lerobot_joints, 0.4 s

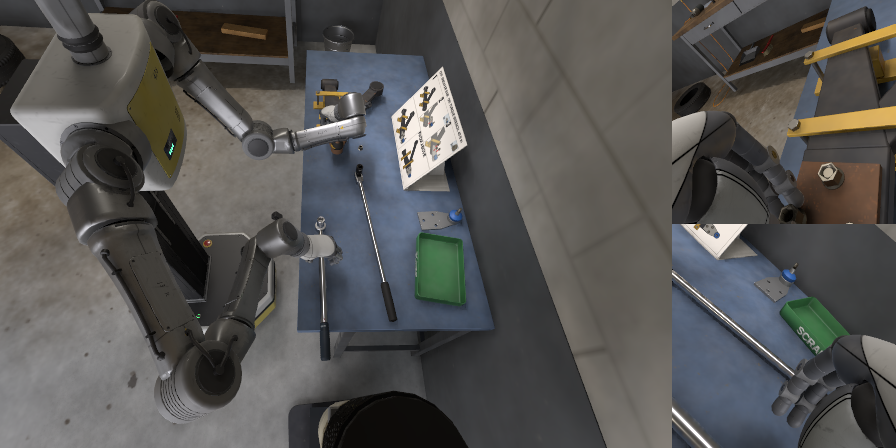R joints 43 69 -87 134 8 -62 90, 486 -228 145, 0 0 -100, 99 17 0, 43, tips 14 21 134, 25 81 135, 7 80 136, -11 81 131. L joints 34 -10 21 72 -53 -115 107, 569 341 101, 0 0 -100, 58 -81 0, 10, tips 16 -37 134, 26 -64 136, 7 -63 135, -11 -47 60. Torso joints 873. Base. Camera 442 -614 1025, 10 49 -87, 99 -8 7
{"right_j1.pos": 42.9, "right_j2.pos": 69.5, "right_j3.pos": -86.5, "right_j4.pos": 134.1, "right_j5.pos": 7.5, "right_j6.pos": -62.4, "right_j7.pos": 89.7, "right_grip.pos": 42, "right_thumb_x.pos": 13.7, "right_thumb_y.pos": 21.0, "right_thumb_z.pos": 134.1, "right_index_x.pos": 25.1, "right_index_y.pos": 80.5, "right_index_z.pos": 135.0, "right_middle_x.pos": 6.5, "right_middle_y.pos": 80.1, "right_middle_z.pos": 135.5, "right_ring_x.pos": -11.3, "right_ring_y.pos": 81.1, "right_ring_z.pos": 130.9, "left_j1.pos": 33.9, "left_j2.pos": -9.8, "left_j3.pos": 21.0, "left_j4.pos": 72.4, "left_j5.pos": -52.6, "left_j6.pos": -115.4, "left_j7.pos": 107.1, "left_grip.pos": 10, "left_thumb_x.pos": 16.3, "left_thumb_y.pos": -36.9, "left_thumb_z.pos": 134.2, "left_index_x.pos": 25.8, "left_index_y.pos": -63.9, "left_index_z.pos": 136.0, "left_middle_x.pos": 6.7, "left_middle_y.pos": -62.7, "left_middle_z.pos": 135.4, "left_ring_x.pos": -10.7, "left_ring_y.pos": -47.1, "left_ring_z.pos": 60.0, "t1.pos": 873.2, "forward.pos": 0.0, "left.pos": 0.0, "turn_left.pos": 0.0}

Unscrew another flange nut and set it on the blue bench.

{"right_j1.pos": 42.9, "right_j2.pos": 69.5, "right_j3.pos": -86.5, "right_j4.pos": 134.1, "right_j5.pos": 7.5, "right_j6.pos": -62.4, "right_j7.pos": 89.7, "right_grip.pos": 42, "right_thumb_x.pos": 13.5, "right_thumb_y.pos": 20.1, "right_thumb_z.pos": 134.5, "right_index_x.pos": 25.1, "right_index_y.pos": 80.5, "right_index_z.pos": 135.0, "right_middle_x.pos": 6.6, "right_middle_y.pos": 80.0, "right_middle_z.pos": 135.5, "right_ring_x.pos": -11.3, "right_ring_y.pos": 81.0, "right_ring_z.pos": 131.0, "left_j1.pos": 35.0, "left_j2.pos": -10.8, "left_j3.pos": 22.9, "left_j4.pos": 73.2, "left_j5.pos": -54.9, "left_j6.pos": -115.4, "left_j7.pos": 105.2, "left_grip.pos": 0, "left_thumb_x.pos": 16.3, "left_thumb_y.pos": -43.8, "left_thumb_z.pos": 132.0, "left_index_x.pos": 24.2, "left_index_y.pos": -57.5, "left_index_z.pos": 133.9, "left_middle_x.pos": 6.7, "left_middle_y.pos": -59.8, "left_middle_z.pos": 134.4, "left_ring_x.pos": -10.7, "left_ring_y.pos": -46.1, "left_ring_z.pos": 61.0, "t1.pos": 873.2, "forward.pos": 0.0, "left.pos": 0.0, "turn_left.pos": 0.0}
